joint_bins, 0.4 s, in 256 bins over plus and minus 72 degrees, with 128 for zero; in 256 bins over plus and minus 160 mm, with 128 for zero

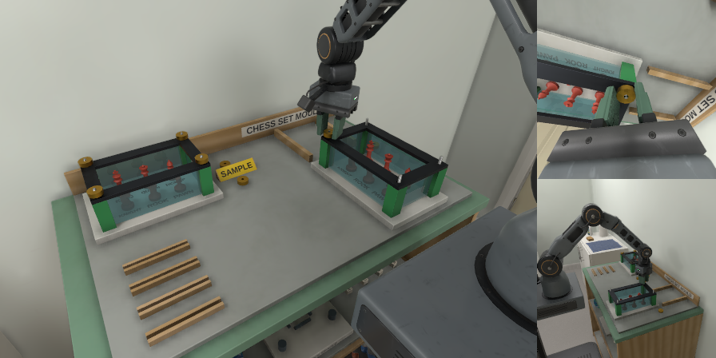R joints 8 40 96 1 45 -126, 545 -65 124, 0 2 -100, 89 45 1, 27. Torso joints 523. Base. Camera 11 418 495, 70 -41 -58, -52 -85 -1

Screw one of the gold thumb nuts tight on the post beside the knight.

128 128 128 128 128 214 56 128 128 128 128
